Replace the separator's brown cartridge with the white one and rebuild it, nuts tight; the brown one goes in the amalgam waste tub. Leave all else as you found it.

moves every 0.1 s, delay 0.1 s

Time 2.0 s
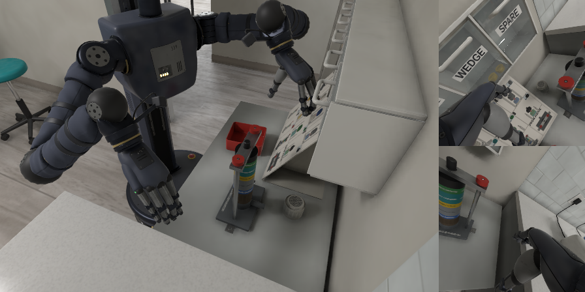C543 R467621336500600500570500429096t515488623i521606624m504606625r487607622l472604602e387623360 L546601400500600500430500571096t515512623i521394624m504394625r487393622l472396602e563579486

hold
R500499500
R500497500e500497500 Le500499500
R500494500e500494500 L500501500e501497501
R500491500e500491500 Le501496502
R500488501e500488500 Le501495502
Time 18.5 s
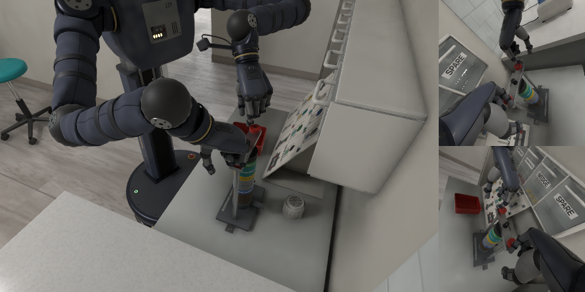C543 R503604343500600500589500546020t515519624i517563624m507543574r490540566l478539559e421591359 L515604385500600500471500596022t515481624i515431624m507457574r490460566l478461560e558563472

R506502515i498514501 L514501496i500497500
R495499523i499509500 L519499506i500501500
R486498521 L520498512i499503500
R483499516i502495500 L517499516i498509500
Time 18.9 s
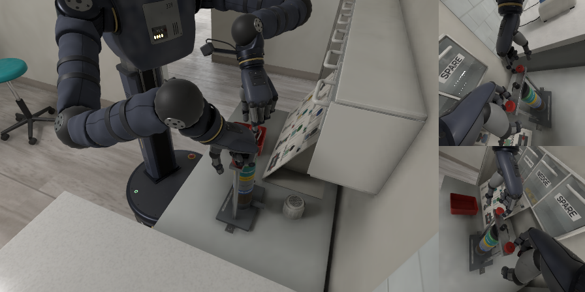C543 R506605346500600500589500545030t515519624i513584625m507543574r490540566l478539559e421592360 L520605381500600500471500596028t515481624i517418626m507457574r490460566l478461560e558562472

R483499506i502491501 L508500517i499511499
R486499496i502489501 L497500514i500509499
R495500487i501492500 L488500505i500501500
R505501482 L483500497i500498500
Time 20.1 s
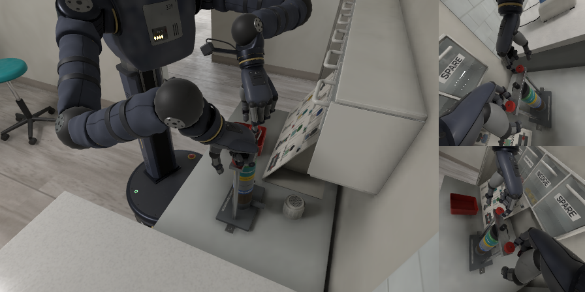C543 R506605346500600500589500545030t515519624i513584625m507543574r490540566l478539559e422593360 L520605381500600500471500596028t515481624i517419626m507457574r490460566l478461560e558562472

R483499506i502490500 L507500517i499510499
R486499497i502489500 L497499514i500507499
R495500487i501492500 L488500505i500501500
R505501482 L483501497i500499500
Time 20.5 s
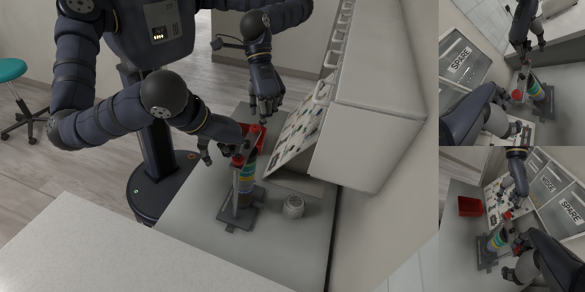C543 R499604350500600500589500546027t515519624i515578625m507543574r490540566l478539559e416595360 L523604388500600500471500596024t515481624i515427625m507457574r490460566l478461560e561563479

R514501482 L481501490
R520502483i498505500 L482501483i501495501
R520503491i497511501 L492502481i501492501
R517503503i497514502 L503502483i500491501
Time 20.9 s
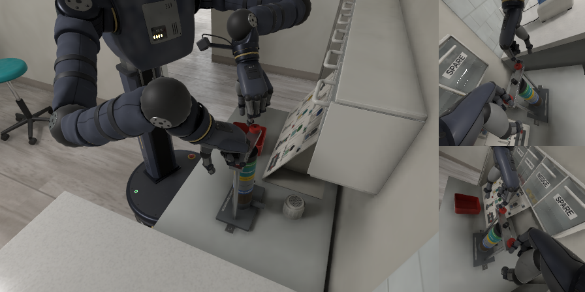C543 R503604343500600500589500546020t515519624i517563624m507543574r490540566l478539559e421591359 L515604385500600500471500596022t515481624i515431624m507457574r490460566l478461560e558563472

R516501516i498513502 L512500486i500497500
R514499522i499509501 L516498488i499500500e499496498
R507499514i501500500 L510499493i500502500
Ri501496500 Li500502500
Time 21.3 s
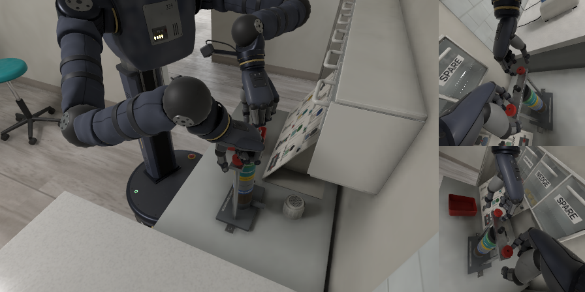C543 R510604347499600500589500546027t515519624i514579626m507543574r490540566l478539559e425592360 L520604378500600500471500596025t515481624i515424625m507457574r490460566l478461560e556562469

hold
L500500500
R497499502 L502500503
R483499506 L508500517
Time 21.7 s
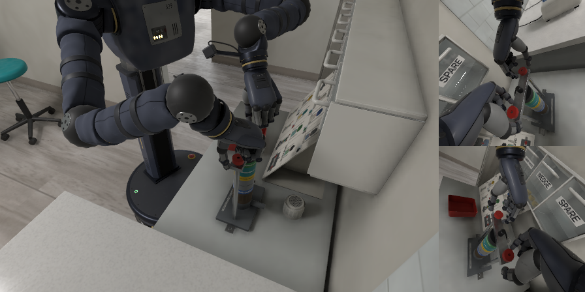C543 R510605348500600500589500546026t515519624i515575626m507543574r490540566l478539559e426592361 L520604377500600500471500596025t515481624i515426625m507457574r490460566l478461560e556562469

R470500509 L513500529
R472500504i500498499 L508500527
R482500496i501493499 L498500518i500505500
R494500487i500494499 L489500505
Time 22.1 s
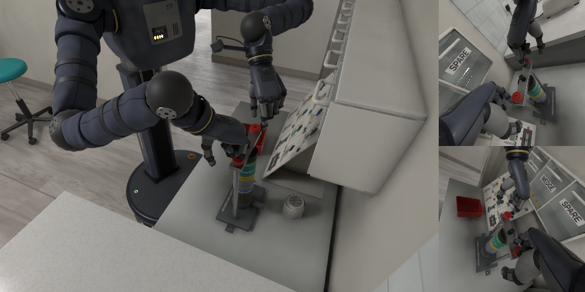C543 R501604350500600500589500546027t515519624i515578626m507543574r490540566l478539559e417595360 L524605386500600500471500596025t515481624i515425625m507457574r490460566l478461560e561563478

R505501482i500499500 L483501496
R515501482 L480501489i500499500
R520501484i498507501 L480501482i501495500
R520503492i497513502 L491502480i501492501
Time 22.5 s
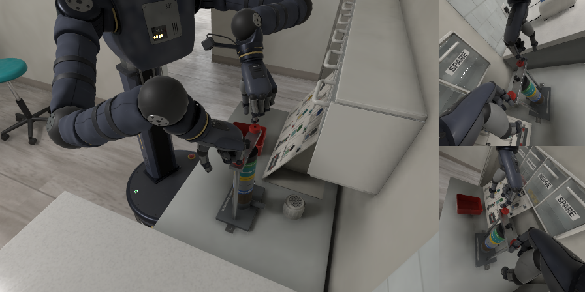C543 R501604345500600500589500546020t515519624i517563624m507543574r490540566l478539559e419592359 L518604387500600499470501595021t515481624i515432625m507457574r490460566l478461560e559563475

R516504502i497516502 L504502485i500491501
R507502515i498515501 L514500496i500498500e502496503
R496498522i500505500 L520498506i500501500
R486497520i501498500 L520499512i499503500
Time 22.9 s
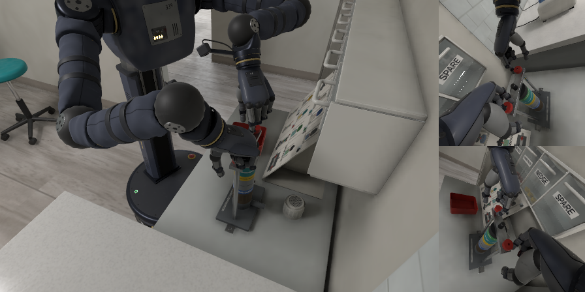C543 R507605344500600501589500546027t515519624i514579626m507543574r490540566l478539559e423592360 L517605380500600500471500596026t515481624i516423626m507457574r490460566l478461560e557562471

R482499514i502492500 L516500515i498509499
R484500504i502489500 L507500517i499512499
R488500495i501491499 L498499514i500511499
R495500488i500496500 L489500506i500502500
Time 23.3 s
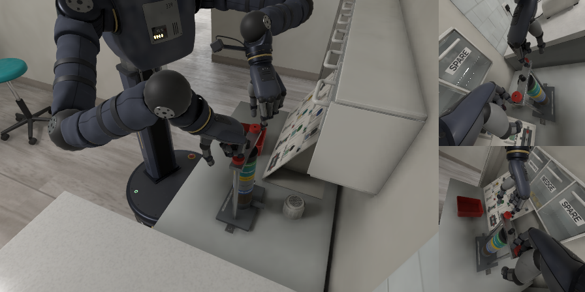C543 R500604350500600500589500546026t515519624i515576626m507543574r490540566l478539559e417595360 L524604386500600500471500596025t515481624i515425625m507457574r490460566l478461560e561563478

R504500482i499500500 L483500497i500498500
R514500482 L481500489
R520501485i499508501 L481501483i501493501
R520502494i498512501 L491502482i500490502
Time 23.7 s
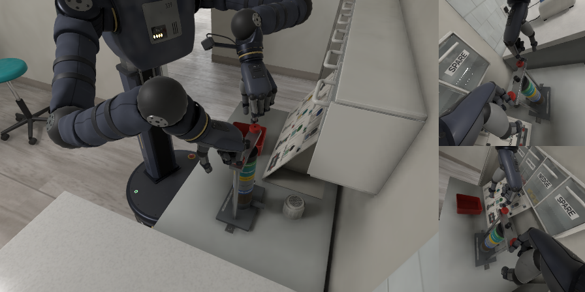C543 R501604344500600500589500546020t515519624i516565624m507543574r490540566l478539559e419592359 L517604387500600500470500596021t515481624i515433624m507457574r490460566l478461560e559563475

R515503504i499514501 L504502486i500490502
R505500515i499509501 L514500496i500498500
R494498521 L519498505i500501500e508497513
R486498519 L520499512i499503499
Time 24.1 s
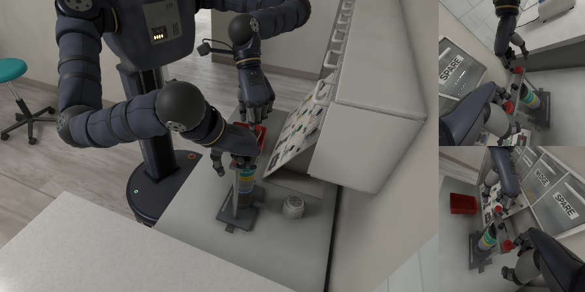C543 R507605345500600501589500546028t515519624i514580625m507543574r490540566l478539559e423591360 L517605380500600500471500596026t515481624i516422626m507457574r490460566l478461560e557563471

R483500513i501494500 L517499515i498509499
R484499504i501491499 L508500517i499512499
R487499496i501491499 L498500515i500510499
R495500488i501494499 L489500506i500502500
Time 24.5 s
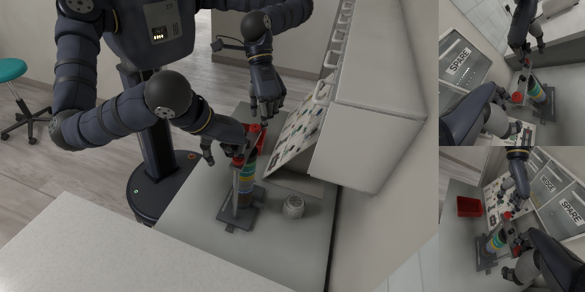C543 R501604350500600500589500546027t515519624i515579626m507543574r490540566l478539559e417595360 L524604386500600500471500596025t515481624i515425625m507457574r490460566l478461560e561563478

R504501482i500497500 L482500497i500499500
R514501482 L481500489
R520501485i498506501 L482501483i501494501
R520502493i498512502 L492502481i500491502
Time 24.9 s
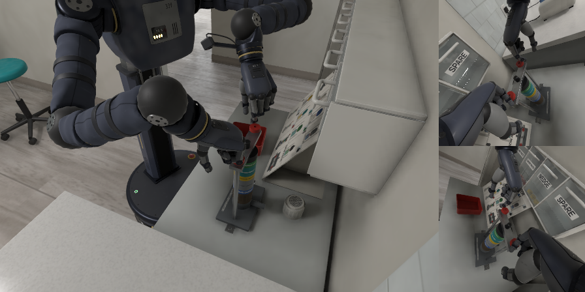C543 R501603344500600500589500546020t515519624i517565624m507543574r490540566l478539559e419592359 L517604387500600500470500596021t515481624i515433624m507457574r490460566l478461560e559563475

R515503503i498514502 L503502485i500490502
R505501515i499510501 L514500496i500496500
R494498521i500502500 L519498506e507498512
R486498519i501497500 L520499512i499501499e509496516
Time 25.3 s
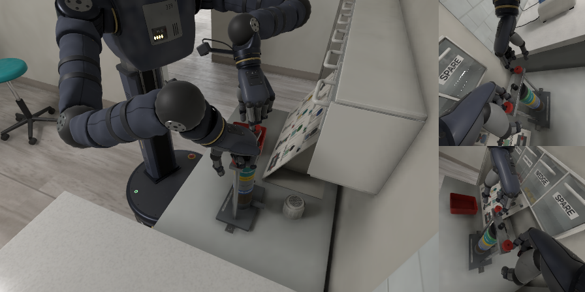C543 R507604345500600501589500546027t515519624i514579626m507543574r490540566l478539559e423592360 L517604380500600500471500596026t515481624i516422626m507457574r490460566l478461560e557563471

R483499513i502491500 L517500515i498507499
R483499504i501488499 L506500516i500510500
R487499495i501491499 L497499513i500506500
R495501487i500496499 L489500505i500502500
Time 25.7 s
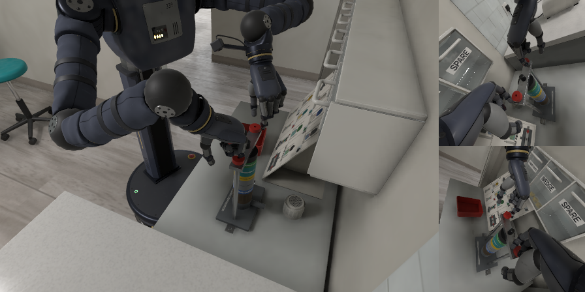C543 R500604350500600500589500546026t515519624i515576626m507543574r490540566l478539559e417595360 L524604386500600500471500596026t515481624i515424625m507457574r490460566l478461560e561562478

R505501483i500501500 L483500497
R514500483 L481500490
R519500485i499508501 L482501483i501494501
R519502494i498512502 L492502482i500491501
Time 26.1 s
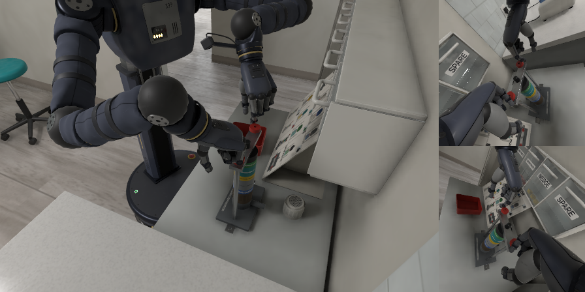C543 R501603344500600500589500546021t515519624i517565624m507543574r490540566l478539559e419592359 L517604387500600500471500596021t515481624i515432624m507457574r490460566l478461560e559562475

R517503504i498513502 L504502485i500492501
R515500515i499509501 L512500487i500499500
R512498520i500502500 L515498488
R506499514i500497500 L510499492
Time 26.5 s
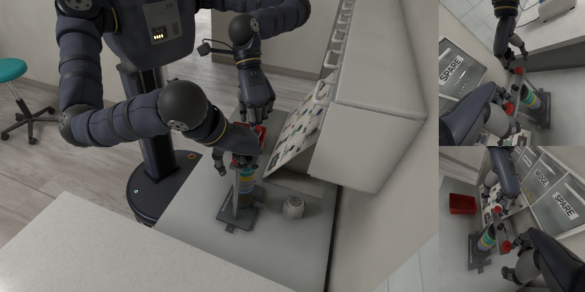C543 R508604345499600501589500546027t515519624i514578626m507543574r490540566l478539559e425591360 L518604379500600500471500596026t515481624i515424625m507457574r490460566l478461560e556563470

L503500496
Ri501496500
R500500500
R498500501 L501500504
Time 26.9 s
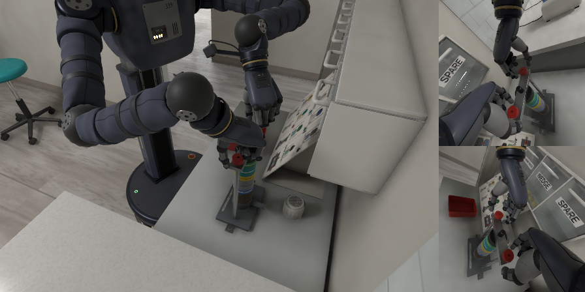C543 R510604348500600500589500546026t515519624i515576626m507543574r490540566l478539559e426592361 L520604377500600500471500596025t515481624i515425625m507457574r490460566l478461560e556563469

R483500506 L508500517e509498515
R469500509 L513500529e515498527
R472500504 L508499527i500501500e512498523
R482499495i499495499 L497499517i500503500
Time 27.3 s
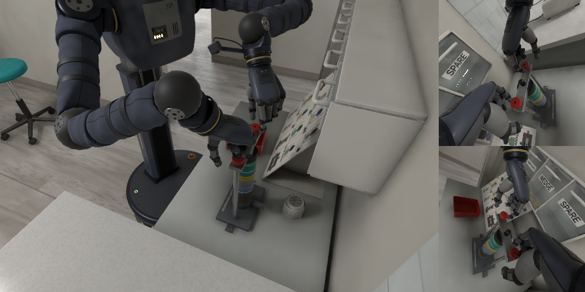C543 R503604350500600500589500546027t515519624i516579626m507543574r490540566l478539559e419594361 L524604384500600500471500596026t515481624i515423625m507457574r490460566l478461560e560562476

R495500487 L489500505
R506501482 L484500496
R514501483i500501500 L481501489
R519501485i499507501 L482501483i500494501
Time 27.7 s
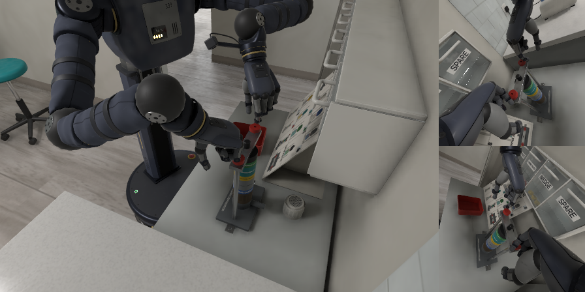C543 R500604346500600500589500546022t515519624i516568624m507543574r490540566l478539559e417593360 L520604388500600500470500596022t515481624i515431625m507457574r490460566l478461560e560562477

R520503493i498511502 L493502481i500492501
R516503504i498512502 L504502486i500492501
R505500515i499508501 L513500497i500499500
R494498521i500502500 L519498506
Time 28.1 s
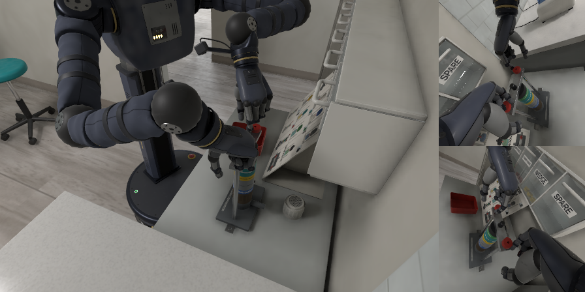C543 R507604342499600501589500546026t515519624i515576626m507543574r490540566l478539559e424591360 L516604381500600500471500596025t515481624i515424626m507457574r490460566l478461560e557562470

R486499519i501497499 L520499511i499505499
R482499513i502491499 L515500515i499510499
R483499504i501489499 L505500516i501510499
R487500495i500492499 L497500513e505498510
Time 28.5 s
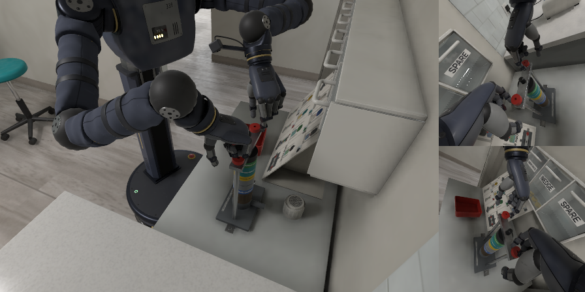C543 R502604350500600500589500546028t515519624i515579625m507543574r490540566l478539559e418594360 L524604385500600500471500596026t515481624i514424625m507457574r490460566l478461560e560563477

R495501487i500497500 L489500505i501500500e500495499
R505501483i500501500 L483500497i500498501e495498489
R514500483 L481500489e491500482
R519500485i499507501 L483501483i499493501
